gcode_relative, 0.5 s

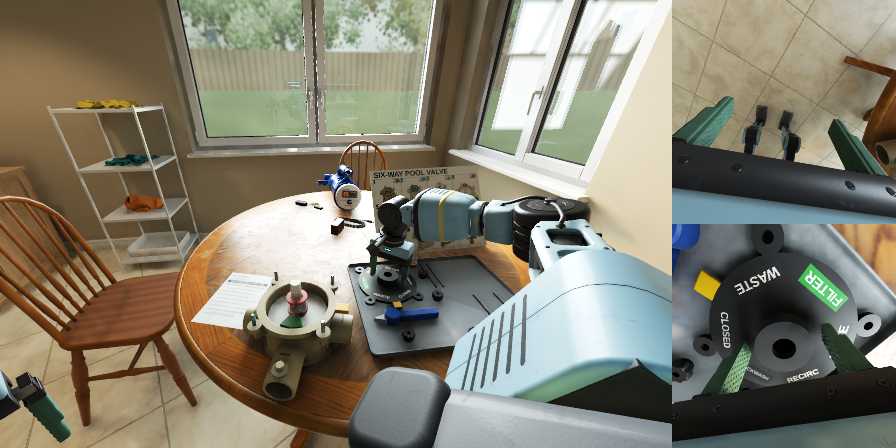R 400 -663 790, 1 -1 -100, 100 2 1, 82. L 538 30 928, 0 0 -100, 0 -100 0, 110. Base. Head -56 27. Camera 187 -76 1270, 50 -74 -45, -83 -56 0

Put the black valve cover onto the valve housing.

T1 G91 G1 X-0.5 Y0.3 Z-0.9 A0.0 B0.0 C0.0 S42.4
